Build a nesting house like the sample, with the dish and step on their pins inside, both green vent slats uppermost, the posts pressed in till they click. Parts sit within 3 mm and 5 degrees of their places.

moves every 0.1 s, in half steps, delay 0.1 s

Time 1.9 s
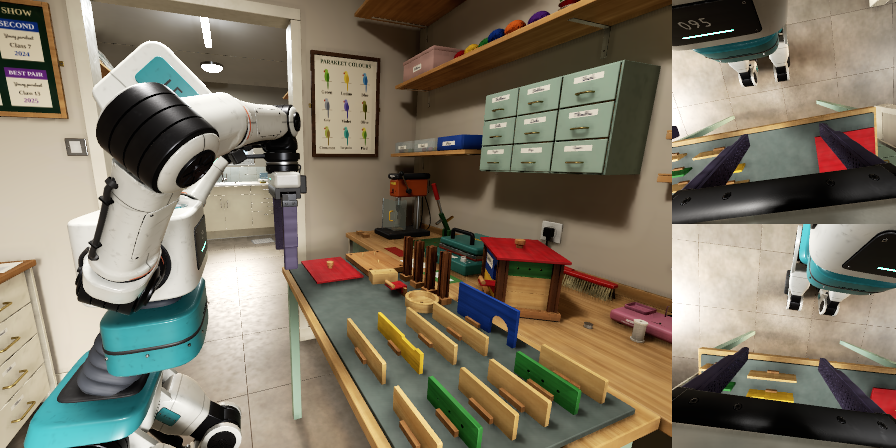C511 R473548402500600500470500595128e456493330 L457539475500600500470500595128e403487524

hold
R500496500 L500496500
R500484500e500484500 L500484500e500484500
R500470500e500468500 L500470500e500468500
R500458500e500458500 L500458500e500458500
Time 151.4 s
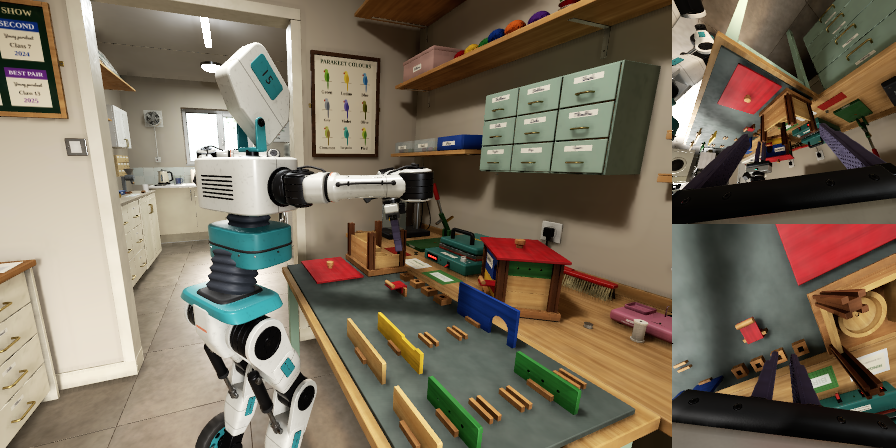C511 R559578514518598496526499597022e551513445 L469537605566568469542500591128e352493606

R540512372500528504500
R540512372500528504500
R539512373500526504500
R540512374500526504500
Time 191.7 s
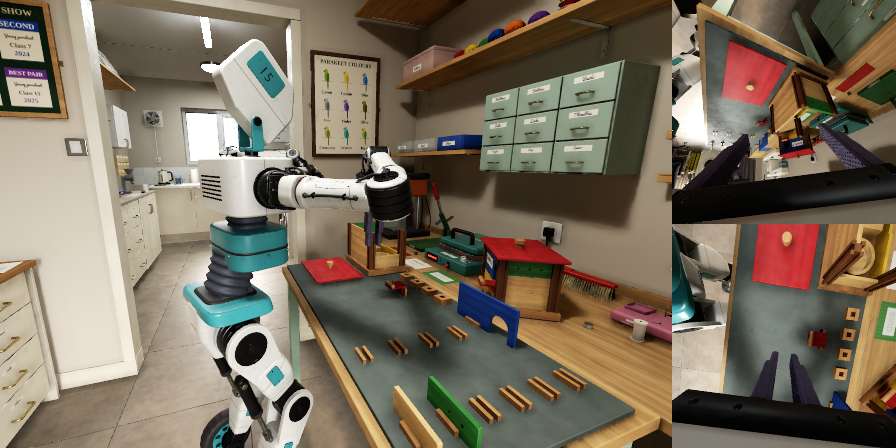C511 R528562475498600509594499533022e526515400 L489537591559568456559500580128e374493615

R503500371496500500500e379494413
R503500371496500500500e378504430
R503502371496500500500e374502444
R503502368496500500500e374484460
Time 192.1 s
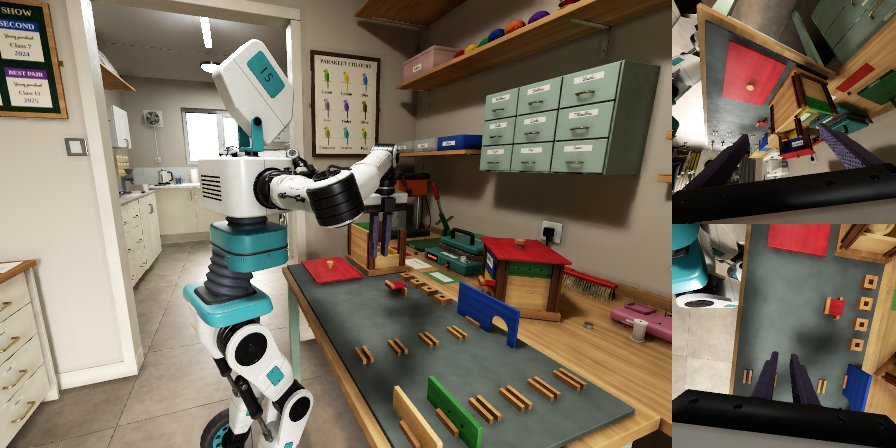C511 R529562448498600507594499533022e499514380 L489537591559568456559500580128e374493615

R503500368496500500500e378466474
R504498370495500499500e392468487
R506500369
R506502369495500499500
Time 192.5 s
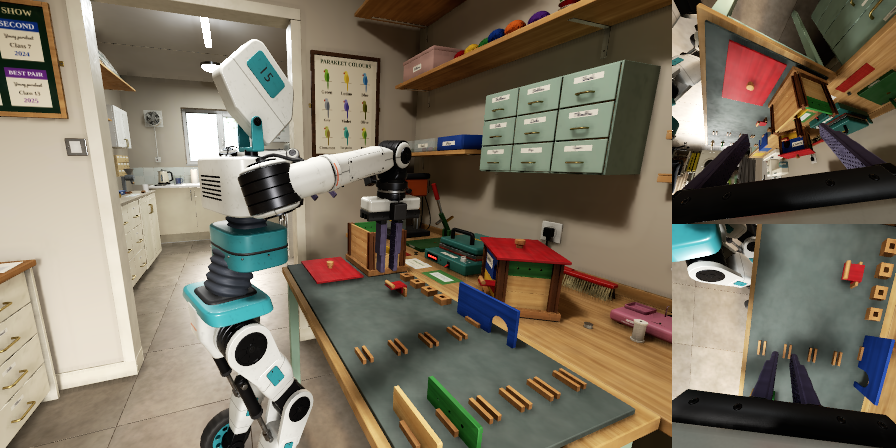C511 R530562419498600505594500533022e473509374 L489537591559568456559500580128e374493615

R503502368495500499500
R504516372
R504542377495500499500e469514502
R505566386e479524501
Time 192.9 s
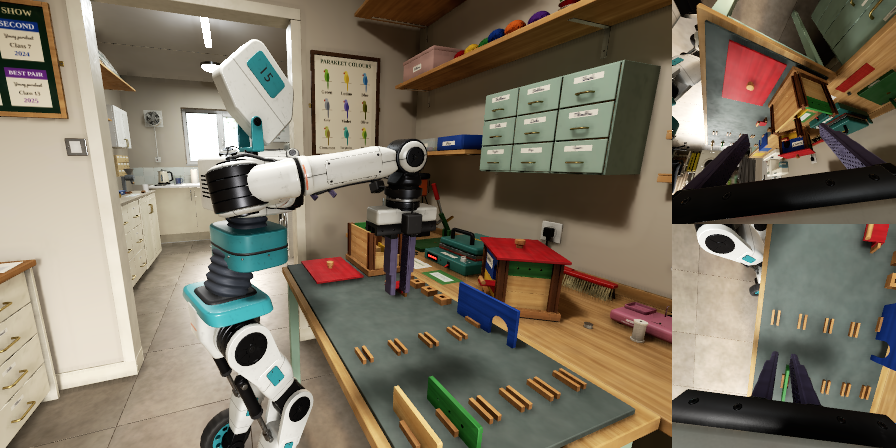C511 R530565392499600504594500533022e459509374 L489537591559568456559500580128e374493615

R505582395e488524500
R504590400496500498500e497526499
R505594402495500499500e503528498
R504584412e511526498 Le500500500
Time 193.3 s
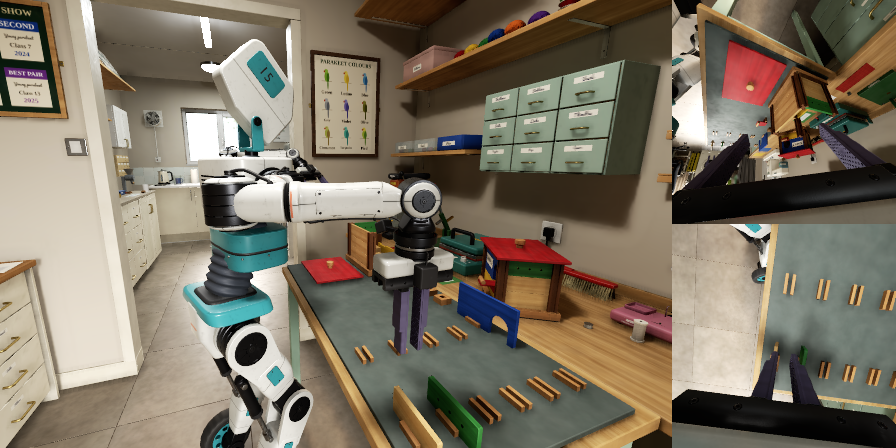C511 R531583369499600502594500533022e456515374 L489537591559568456559500580128e374493615

R503566431e513526499
R504540456496500498500e509514499
R503518482
hold
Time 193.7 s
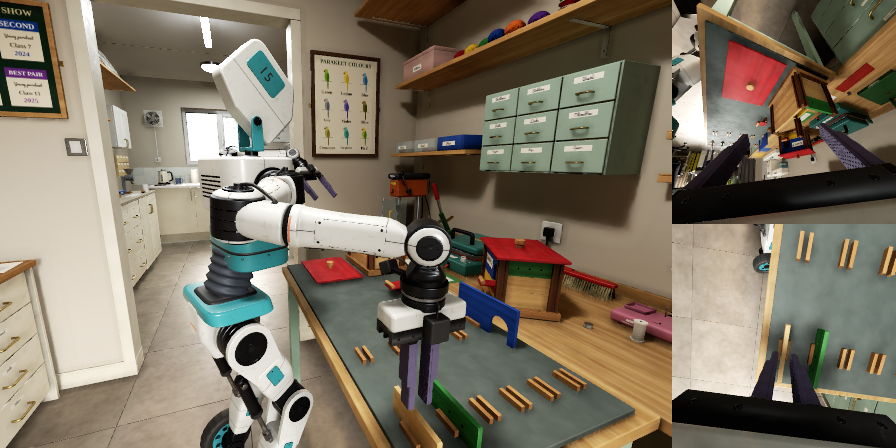C511 R531595356500600501594500534022e459520374 L489537591559568457559500580128e374493615

hold
hold
hold
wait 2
R500538500
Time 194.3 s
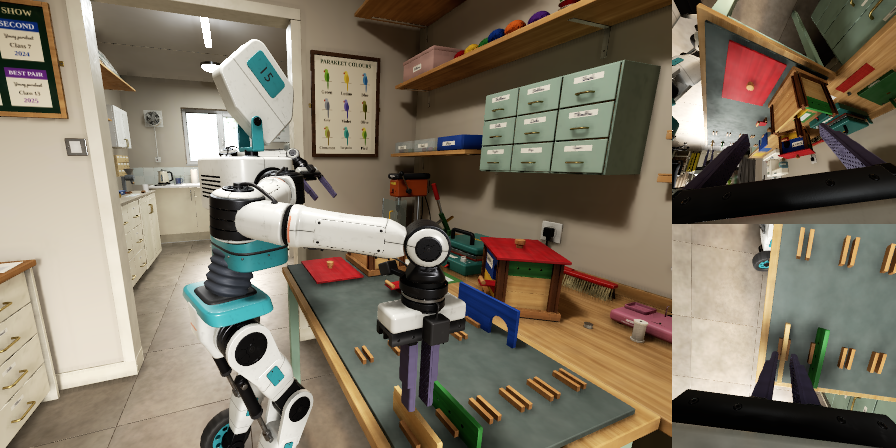C511 R531595356500600500594500533022e459520374 L489537591559568456559500580128e374493615

R499570498
R501558497e505526501
R500526500
hold
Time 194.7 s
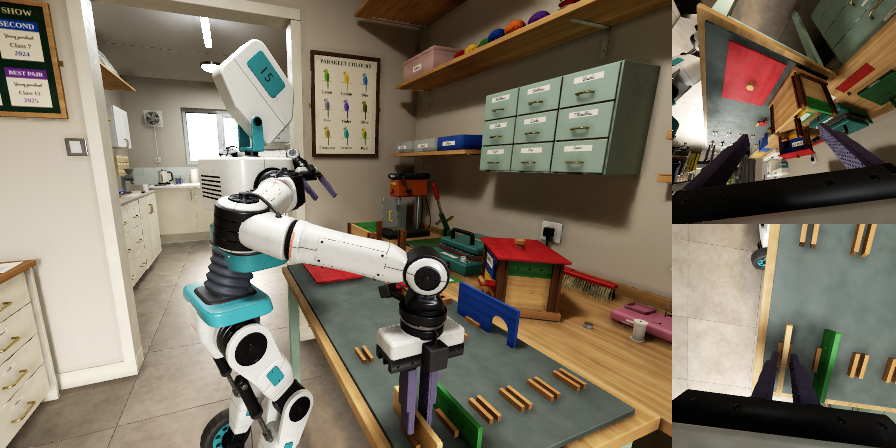C511 R532606356500600500594500533022e460523374 L489537591559568457559500580128e374493615

hold
hold
R500502500500500500478
hold
R500500500
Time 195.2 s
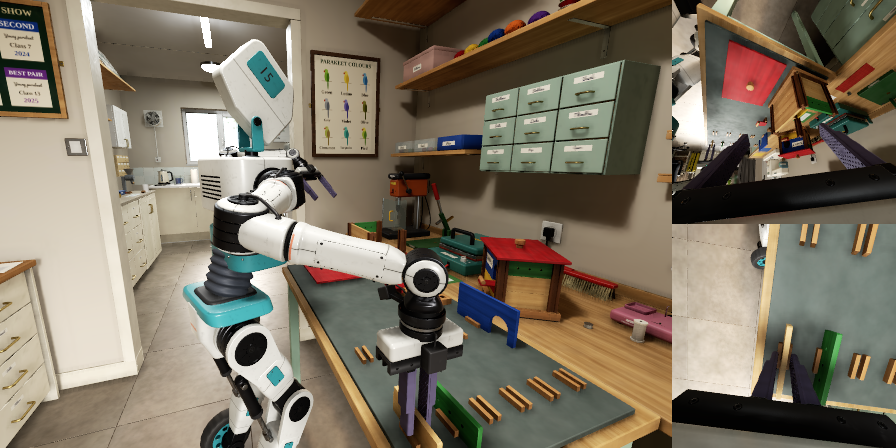C511 R531606356500600500594500533022e460524374 L489537591559568456559500580128e374493615

hold
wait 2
R500496500
R500478500
R500456504
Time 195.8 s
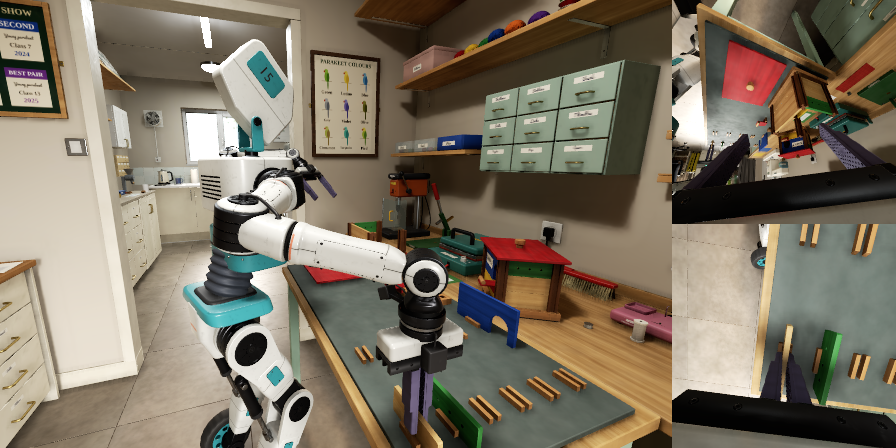C511 R531606356500600500594500533008e460524374 L489537591559568456559500580128e374493615

R503424524500506500500e495472499
R505402553501512502500e491468501 Le500500500
R509418585501520502500e497476499
R511448614501526502500
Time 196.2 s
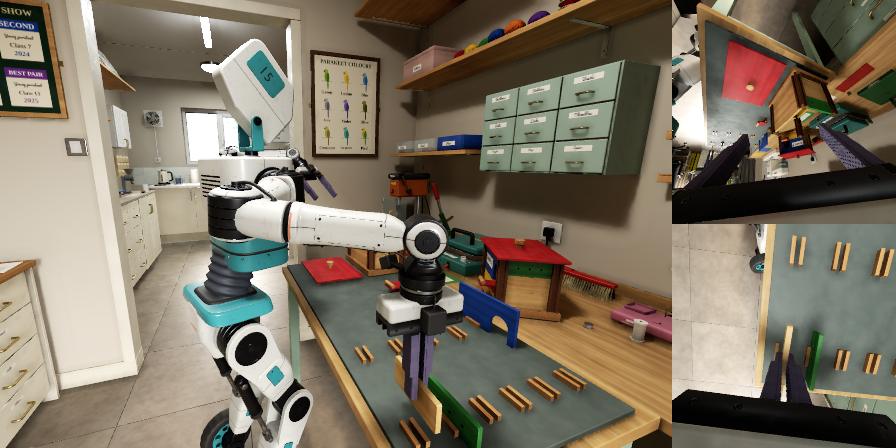C511 R532591362500600500596500529008e458518374 L489537591559568457559500580128e374493615

R514466626500530500500
R514470631503532501500
R514472634503532501500e545498497
R515472633503532501500e559504498
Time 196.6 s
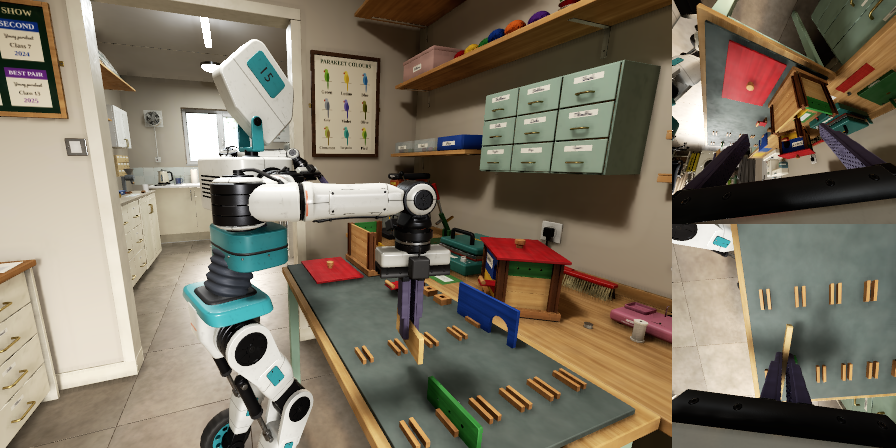C511 R535581388500600499600500508008e461514374 L489537591559568457559500581128e374493615

R516472634503530501500
R515472635503530501500
R514474634502532499500
R514472631502532499500e610502526
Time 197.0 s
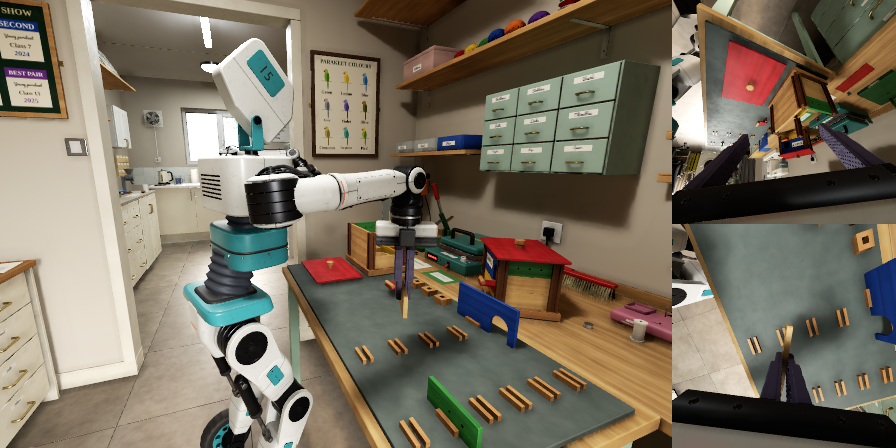C511 R538575416500600499599500485008e477513374 L489537591559568457559500581128e374492615

R514472631503532501500e623510539
R514472631503532501500
R514472631500530500500
R514472631500530500500
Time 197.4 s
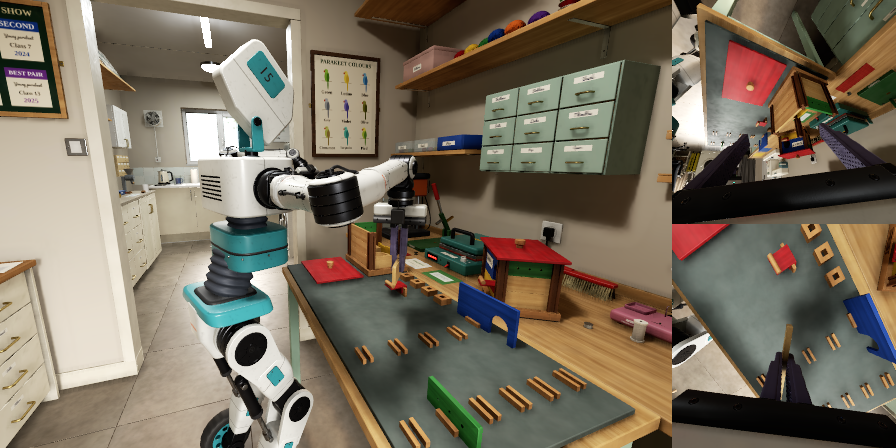C511 R541569445500600499592500462008e502514382 L489537591559568457559500581128e374493615

R514472631502532499500
R514472631502532499500
R514472631502532499500
R513472632502532499500e573494624
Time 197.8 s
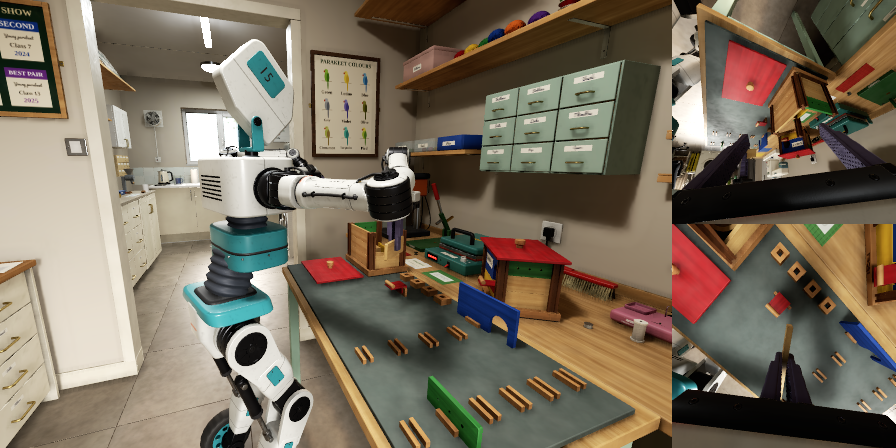C511 R544563473500600499581500441008e528516403 L489537591559568457559500581128e374493615

R513472632502532499500e559486623
R514470631502530499500e543466623
R514474631502530499500e527450616
R516476630502532499500e515450619
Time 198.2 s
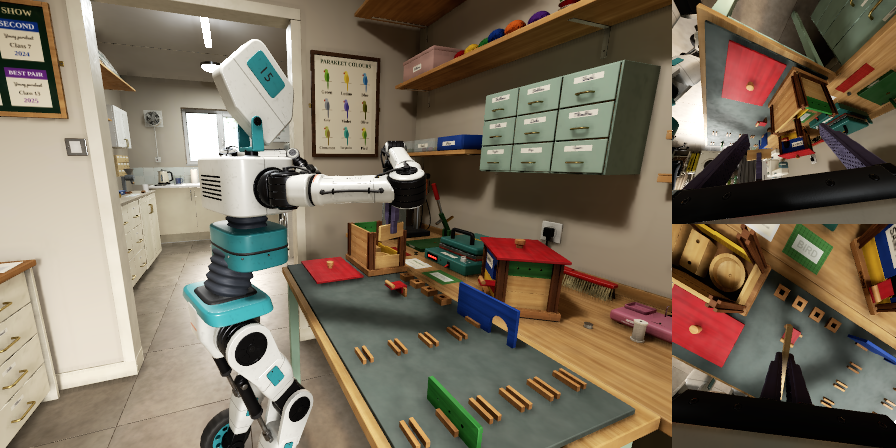C511 R546556502499600499565500424008e542512431 L489537591559568457559500581128e374493615

R516482630502532499500e503452619
R515490628502530496500e493464618
R516500621502528496500e485480609
R513510604503524498500
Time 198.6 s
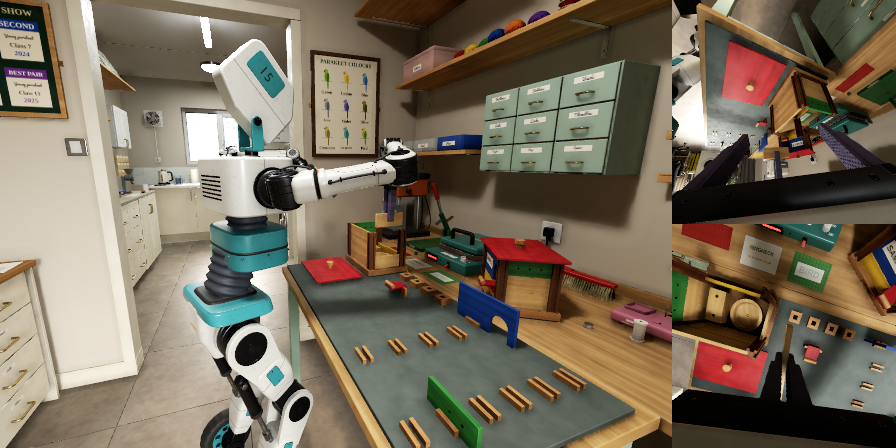C511 R549552530499600499545499411008e543502458 L489537591559568457559500581128e374493615

R510528568503516498500
R507540531502508499500
R507530508502504499500
R503512501
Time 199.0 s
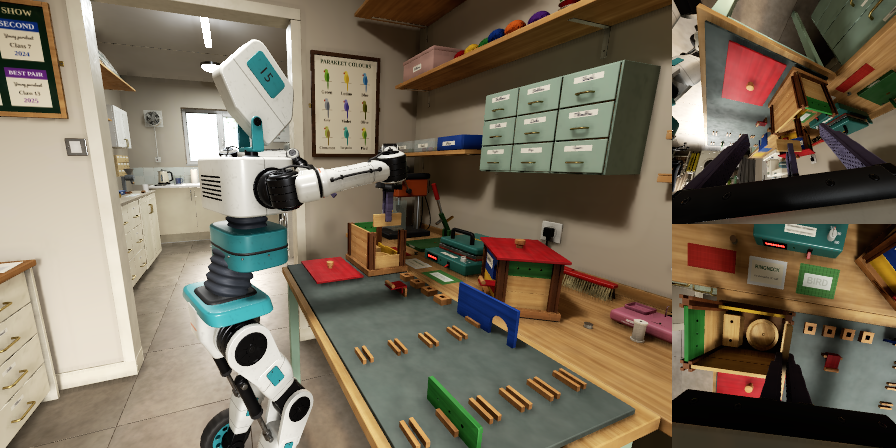C511 R551557546499600499533500406008e540503473 L489537591559568457559500581128e374493615

hold
hold
hold
hold
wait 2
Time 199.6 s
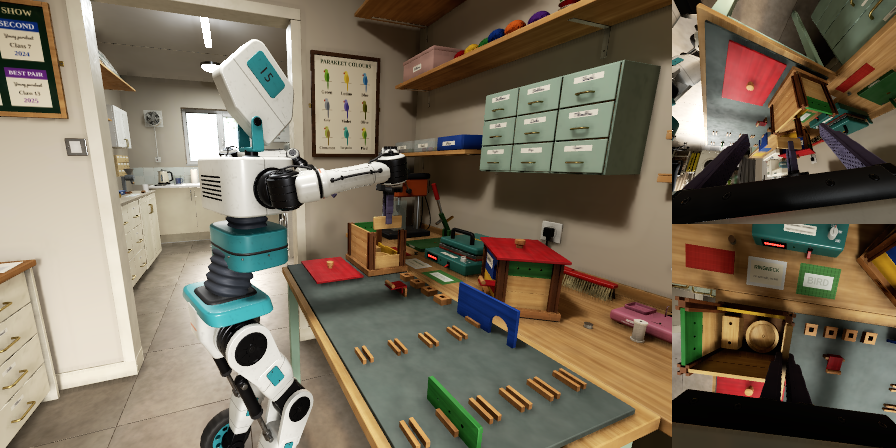C511 R551559546500600500533500406008e540504473 L489537591559568456559500580128e374493615

R501502502
R501506502
R500510500
R500512500
R500512500
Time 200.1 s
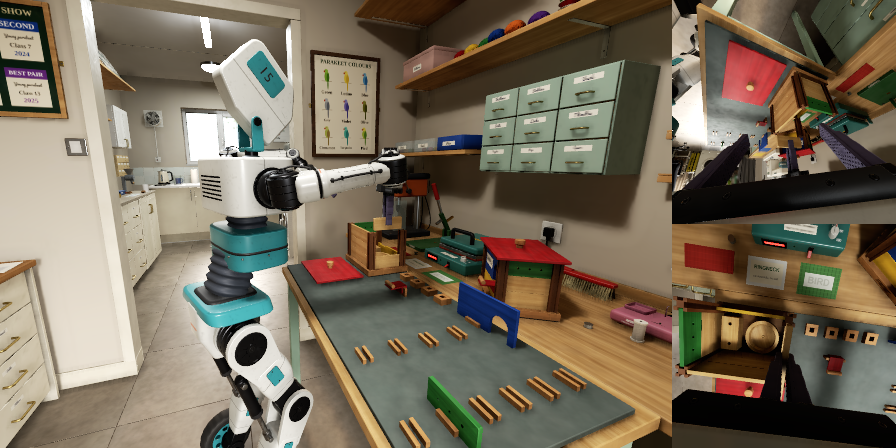C511 R551560546500600500533500406008e540504473 L489537591559568456559500581128e374493615

R500512500
R500512500
R500512500
R500510500
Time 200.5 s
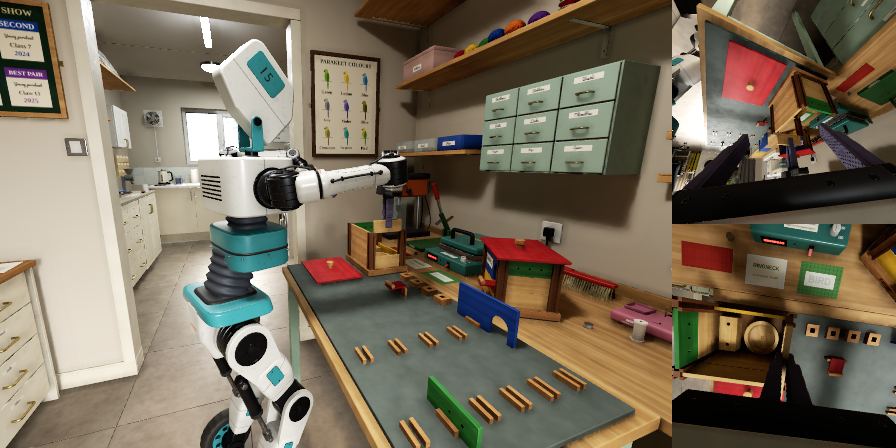C511 R551563546500600500533500406008e541505473 L489537591559568456559500580128e374493615

R500508500
hold
R500502500
hold
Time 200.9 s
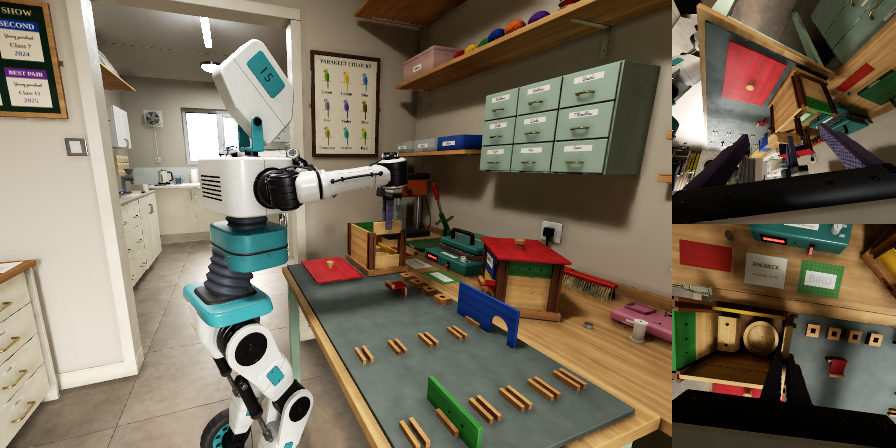C511 R551565546500600500533500406008e541506473 L489537591559568456559500580128e374493615

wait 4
R500540500
R500580500
R502600499
R502590499
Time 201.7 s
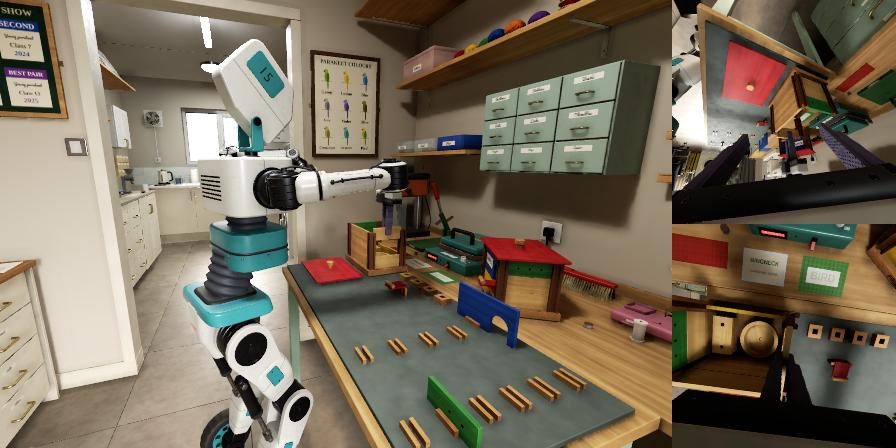C511 R551573546499600499533500406008e541510472 L489537591559568457559500580128e374493615

R500564500
R500534500
R500512500
hold
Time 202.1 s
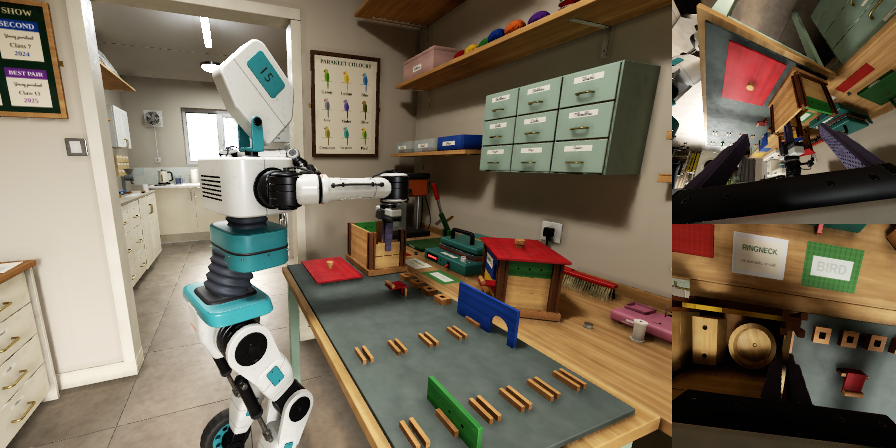C511 R551587546499600500533500406008e542517472 L489537591559568457559500581128e374493615

hold
R500502500500500500514
hold
hold
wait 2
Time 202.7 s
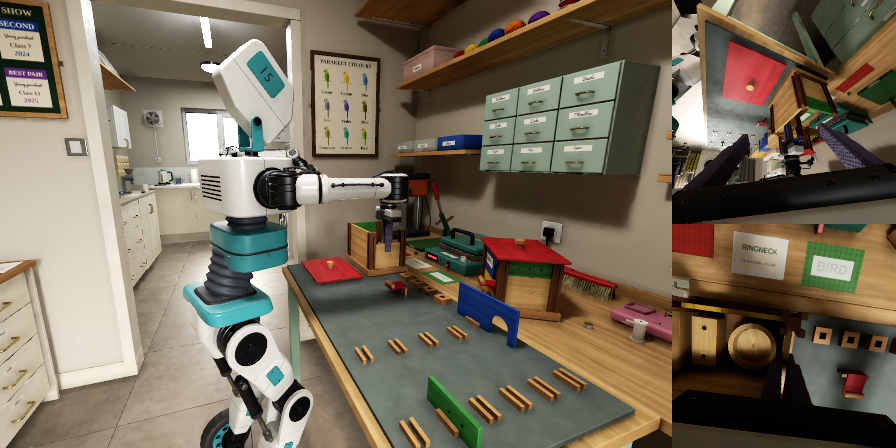C511 R551588546500600500533500406012e542517472 L489537591559568456559500580128e374493615

hold
R500496500
R500478500
R500460500
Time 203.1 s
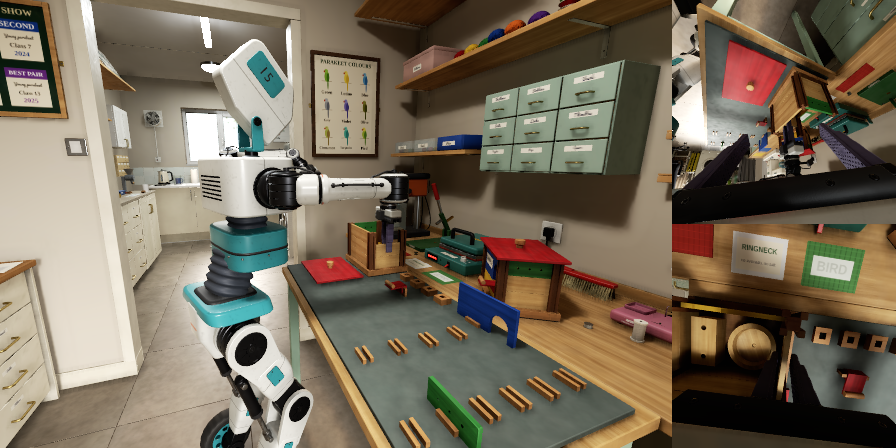C511 R551587546500600500533500406022e542517472 L489537591559568456559500580128e374493615

R501446497
R500442488500502500500
R499462459500510500500
R498486427500518500500
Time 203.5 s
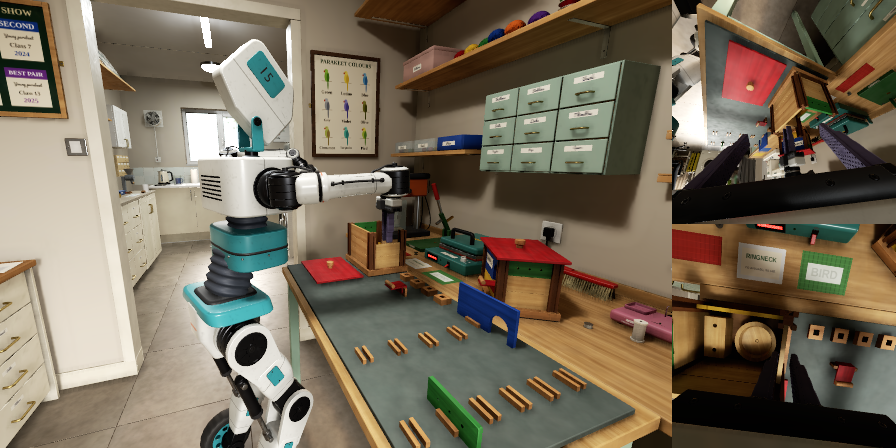C511 R551576544500600500532500405022e542512470 L489537591559568456559500580128e374493615

R499498396498526501500
R499500380498530501500
R498502371498532501500
R497504369499532503500
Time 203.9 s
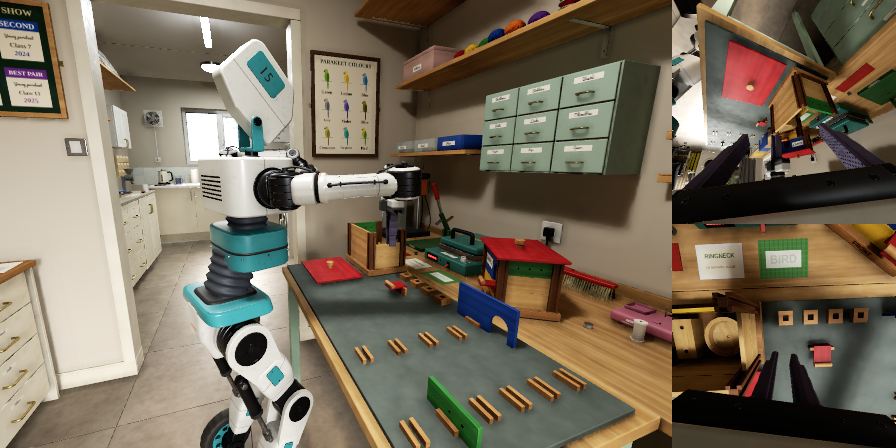C511 R551575521501600500512500401022e544512450 L489537591559568456559500580128e374493615

R498508371499532503500
R498512371498532501500
R497514369498532501500
R497514369498532501500
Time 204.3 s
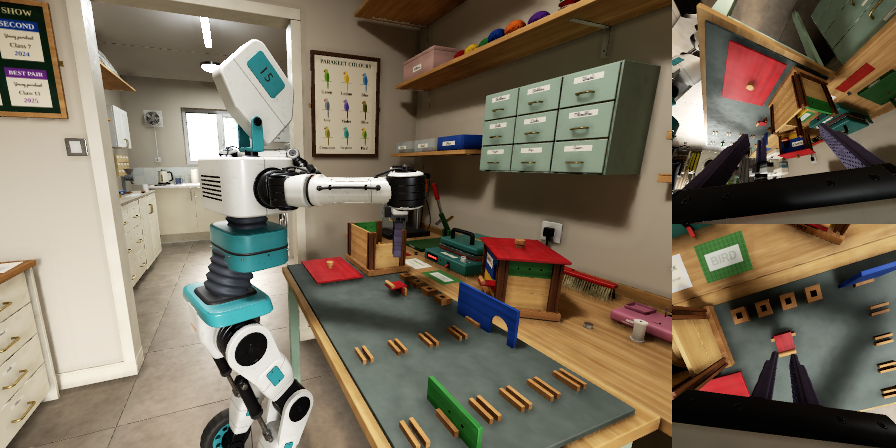C511 R551577493500600501488501401022e539514422 L489537591559568456559500580128e374493615

R498514371498532501500
R498514371498530501500
R498514371498530501500
R498512371498532501500
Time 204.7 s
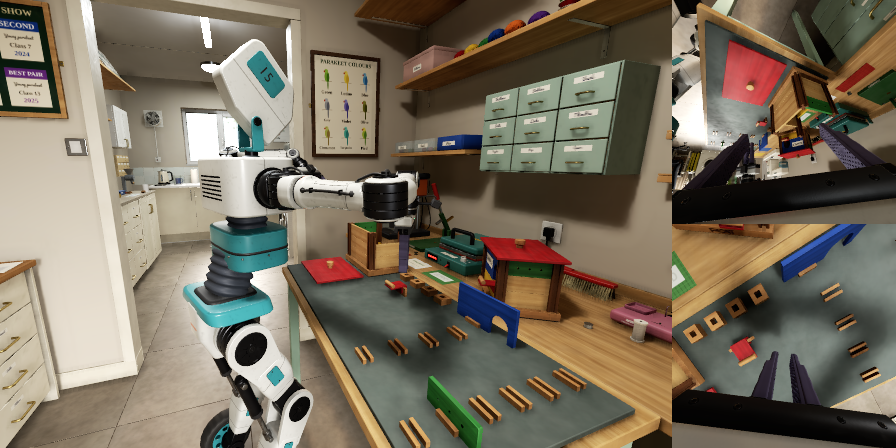C511 R550580465500600501465501406022e523516398 L489537591559568456559500580128e374493615

R498512371498532501500e407510432 Le500500500
R498512371498532501500e406512444
R496512372498532501500e408510454
R496514372498530501500e410504462
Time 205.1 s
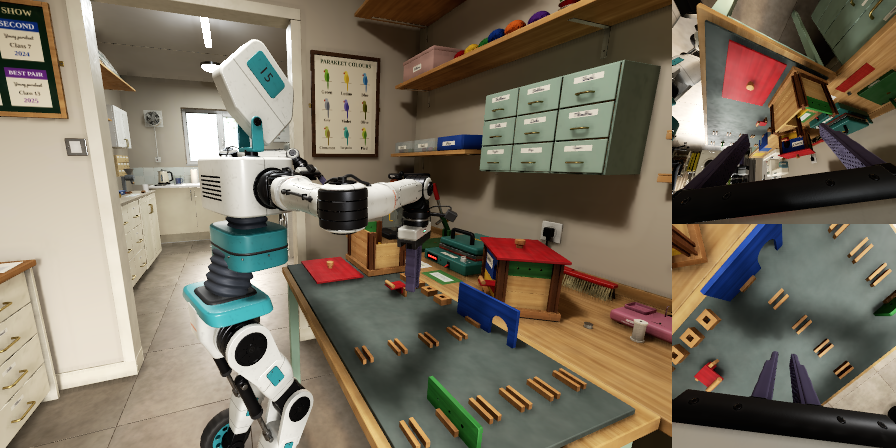C511 R550582437500600501443501418022e502518382 L489537591559568456559500580128e374493615

R498514371498530501500e422506474
R498512371498532501500e428504480
R499512373497532499500e435502485
R498512371497532499500e448504491
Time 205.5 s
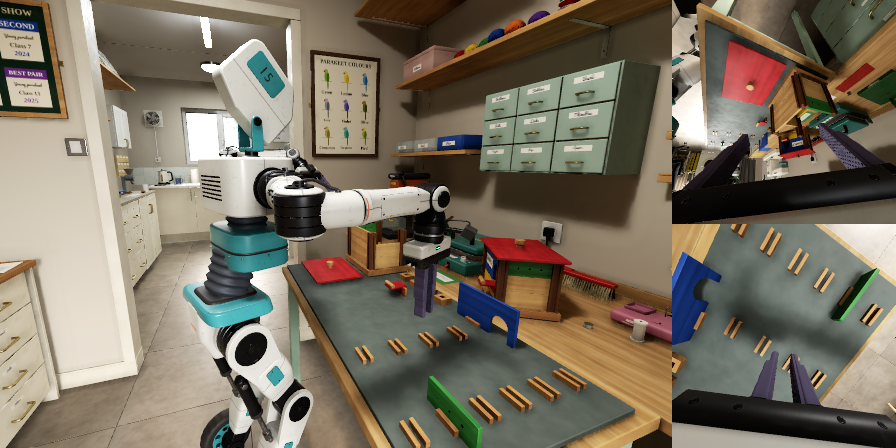C511 R550585409500600501426500433022e484519375 L489537591559568456559500580128e374493615

R498512371498532501500
R499514373500530500500
R499516375499530498500e480502498
R497518381497530499500e493508500
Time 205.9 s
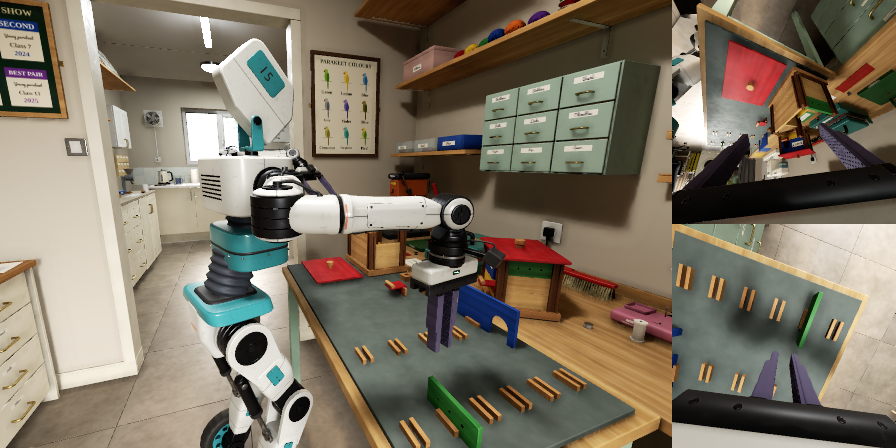C511 R549588380500600501412500453022e475519374 L489537591559568456559500580128e374493615

R499530408497524499500
R502538441497514499500
R502526471497506499500
R502508492
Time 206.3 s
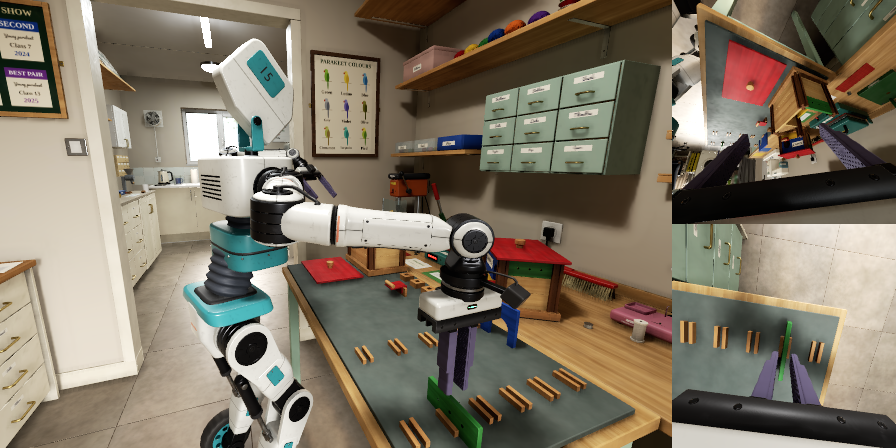C511 R549595363500600501406500466022e475521374 L489537591559568457559500580128e374493615

hold
hold
hold
R500500500
hold
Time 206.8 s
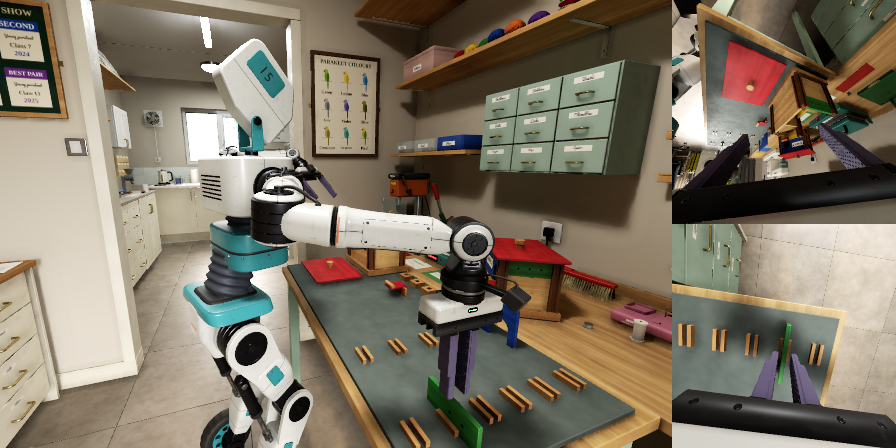C511 R549595363500600500406500467022e475521374 L489537591559568456559500580128e374493615

hold
R500538500
R498570501500502500500
R500558500e504522502
R501526502e501516502
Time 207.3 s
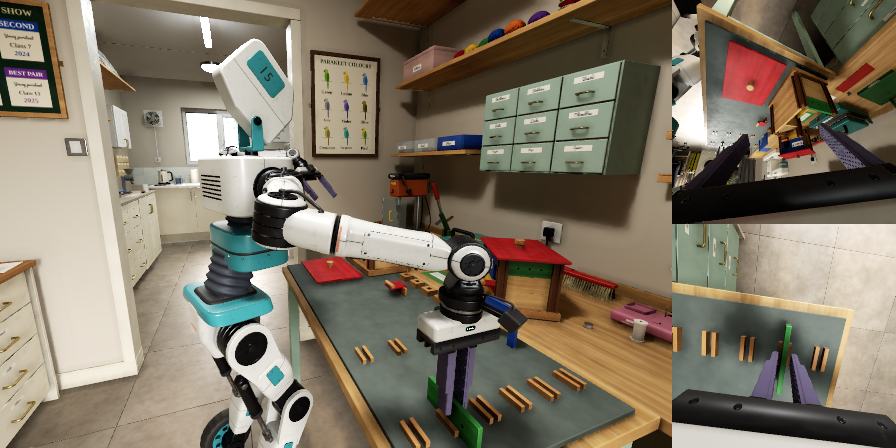C511 R549604363500600500405500467022e476522374 L489537591559568456559500580128e374493615

Re500504500
R498502501
hold
R500500500
R500500500500500500478
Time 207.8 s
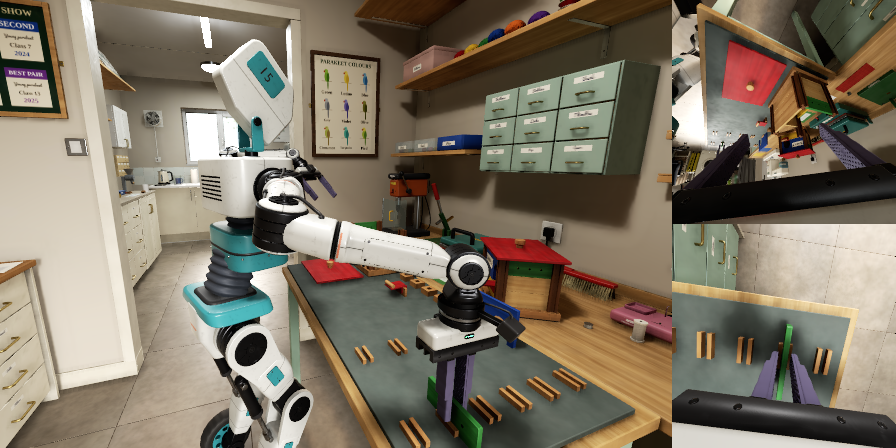C511 R549606363500600500405500467022e476524374 L489537591559568456559500580128e374493615

hold
hold
hold
hold
hold
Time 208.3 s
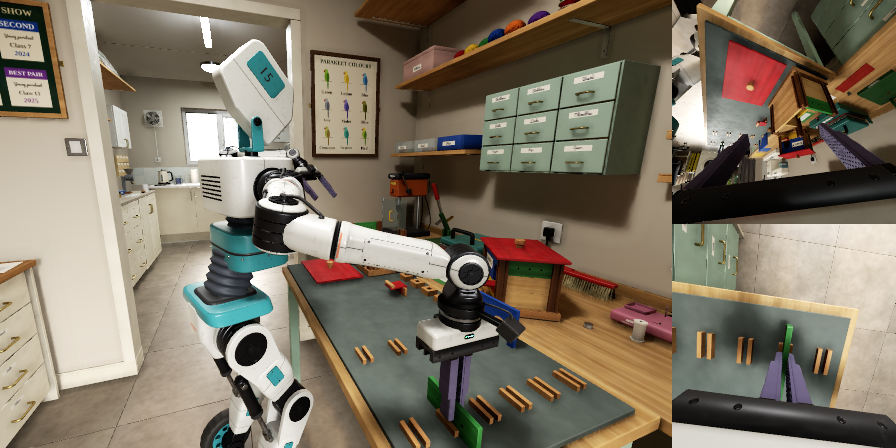C511 R549606363500600500405500467008e476524374 L489537591559568456559500580128e374493615

R500496500
R500480500
R500458504500498500500
R502426522500494500500
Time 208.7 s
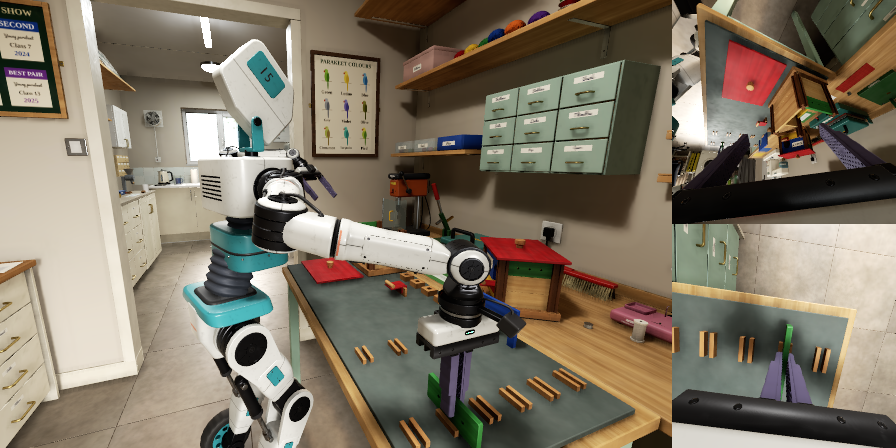C511 R549603363500600500406500467008e476524374 L489537591559568457559500580128e374493615

R500406547500488500500e489478497
R501420581501480502500e497486499
R501444608501474502500e507492500
R503460624501470502500e514492501
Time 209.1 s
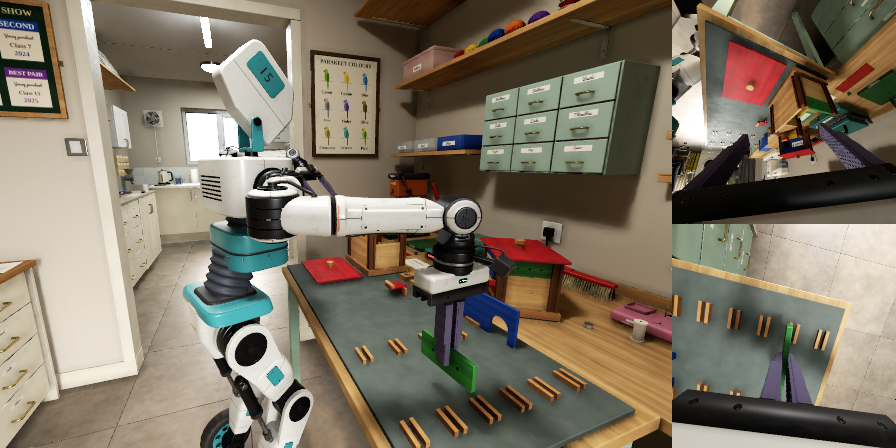C511 R549586376501600500410500457008e474520374 L489537591559568456559500580128e374493615

R501466627501468502500e527496503
R502466629503468501500e541498506
R502468629503468501500e554496510
R504468628501468502500e563496512
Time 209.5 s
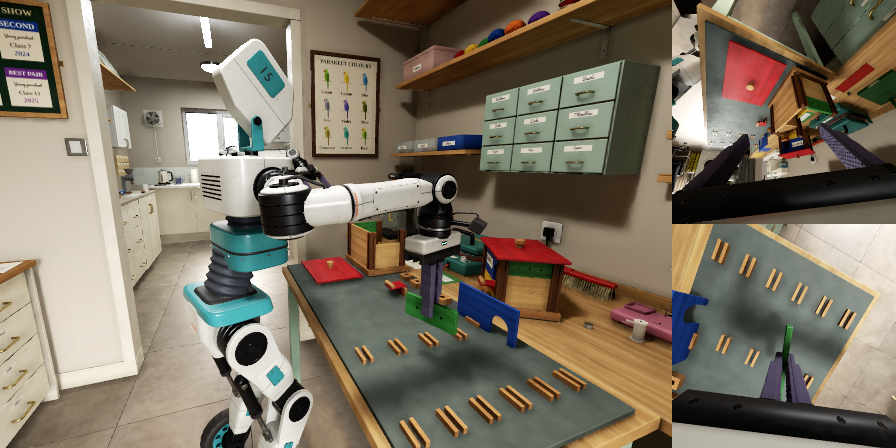C511 R549578403501600499423500437008e479518374 L489537591559568457559500580128e374493615

R502468629501468502500e573498517
R502466629503470501500e582496526
R502466626503470501500e590496535
R502466626500468500500
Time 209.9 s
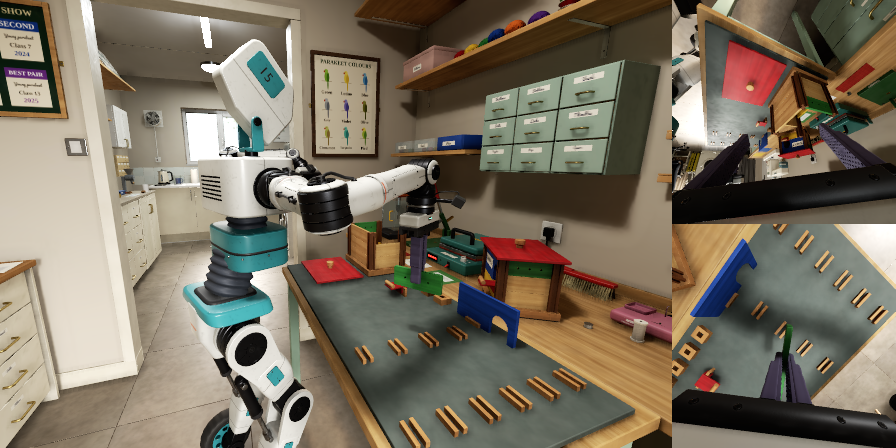C511 R550571431500600500439500420008e495517378 L489537591559568457559500581128e374493615

R504466628500468500500
R502468629503468501500
R502468626503470501500
R502466626500470500500
